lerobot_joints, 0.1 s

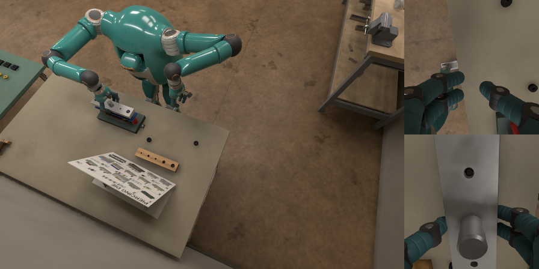R joints 96 34 -63 99 92 -99 -95, 412 1 1004, -1 -1 -100, -100 0 1, 50, tips 0 -33 145, 12 33 146, -12 33 147. L joints 112 114 -86 132 -68 91 31, 292 367 1068, 0 0 -100, 98 -18 0, 17, tips 0 18 146, 12 -16 147, -12 -16 147. Torso joints 472. Base. Camera 780 714 1983, -36 -17 -92, -37 93 -2
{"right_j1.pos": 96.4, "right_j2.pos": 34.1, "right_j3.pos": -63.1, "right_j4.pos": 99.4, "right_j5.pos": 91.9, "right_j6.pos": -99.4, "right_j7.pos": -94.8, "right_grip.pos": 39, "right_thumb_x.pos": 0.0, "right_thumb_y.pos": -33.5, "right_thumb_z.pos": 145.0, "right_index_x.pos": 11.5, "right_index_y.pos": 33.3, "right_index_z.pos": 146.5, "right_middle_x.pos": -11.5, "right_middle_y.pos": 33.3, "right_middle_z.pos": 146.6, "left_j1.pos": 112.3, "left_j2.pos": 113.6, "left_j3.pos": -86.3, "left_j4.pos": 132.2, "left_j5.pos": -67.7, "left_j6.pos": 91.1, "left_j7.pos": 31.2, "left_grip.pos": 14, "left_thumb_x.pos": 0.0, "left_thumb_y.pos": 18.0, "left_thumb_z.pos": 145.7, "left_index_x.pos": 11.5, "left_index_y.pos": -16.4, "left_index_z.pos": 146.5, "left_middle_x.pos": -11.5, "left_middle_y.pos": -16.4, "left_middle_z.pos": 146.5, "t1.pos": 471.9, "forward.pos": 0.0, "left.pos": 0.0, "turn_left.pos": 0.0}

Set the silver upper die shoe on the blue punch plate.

{"right_j1.pos": 96.0, "right_j2.pos": 34.1, "right_j3.pos": -63.3, "right_j4.pos": 99.4, "right_j5.pos": 91.6, "right_j6.pos": -99.2, "right_j7.pos": -94.8, "right_grip.pos": 28, "right_thumb_x.pos": 0.0, "right_thumb_y.pos": -3.8, "right_thumb_z.pos": 135.1, "right_index_x.pos": 11.5, "right_index_y.pos": 9.5, "right_index_z.pos": 140.3, "right_middle_x.pos": -11.5, "right_middle_y.pos": 9.5, "right_middle_z.pos": 140.5, "left_j1.pos": 112.3, "left_j2.pos": 113.6, "left_j3.pos": -86.4, "left_j4.pos": 132.3, "left_j5.pos": -67.7, "left_j6.pos": 91.0, "left_j7.pos": 31.2, "left_grip.pos": 14, "left_thumb_x.pos": 0.0, "left_thumb_y.pos": 18.1, "left_thumb_z.pos": 145.4, "left_index_x.pos": 11.5, "left_index_y.pos": -16.3, "left_index_z.pos": 146.6, "left_middle_x.pos": -11.5, "left_middle_y.pos": -16.3, "left_middle_z.pos": 146.6, "t1.pos": 472.1, "forward.pos": 0.0, "left.pos": -0.2, "turn_left.pos": 0.0}
